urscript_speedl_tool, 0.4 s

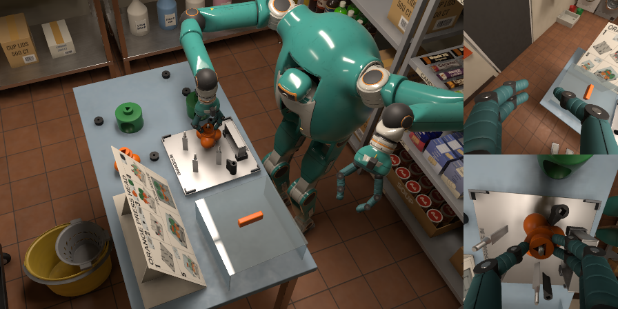R -45 1274 1096, 1 100 1, 86 -1 51, 35, tips 0 -27 145, 12 25 146, -12 26 146. L 336 998 624, -39 74 -55, -82 -1 57, 39, tips 0 29 146, 12 -27 147, -12 -27 147. Base. Camera 1376, 3 79 61, 100 -3 0

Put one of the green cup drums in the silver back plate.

speedl(in_tool([0.051, 0.016, -0.086, 0.25, -0.10, 0.00]), a=5) # right
rq_move(142) # right
set_thumb([0.000, -0.023, 0.000]) # right
set_index([0.000, 0.020, 0.000]) # right
set_middle([0.000, 0.022, 0.000]) # right
speedl(in_tool([0.000, 0.000, 0.000, 0.00, 0.00, 0.00]), a=5) # left
rq_move(174) # left
set_thumb([0.000, 0.000, 0.000]) # left
set_index([0.000, 0.000, 0.000]) # left
set_middle([0.000, 0.000, 0.000]) # left
set_base([0.000, 0.000, 0.000])
